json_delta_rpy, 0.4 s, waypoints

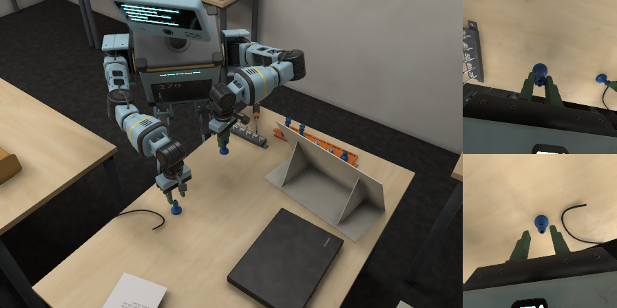R 679 -64 822, -1 0 -100, 52 -85 0, 40. L 506 128 897, 0 0 -100, 71 -71 -1, 22. Base. Camera 1614 -23 1898, -72 12 -69, 16 99 0

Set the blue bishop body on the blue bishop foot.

{"right": {"position": {"x": -4.1, "y": -6.3, "z": -42.0}, "rotation": {"roll": -0.1, "pitch": -0.3, "yaw": 0.0}}, "left": {"position": {"x": -0.1, "y": -0.4, "z": 0.0}, "grip": 0.01}, "base": {"forward": -0.1, "left": 0.0, "turn_left": 0.0}}
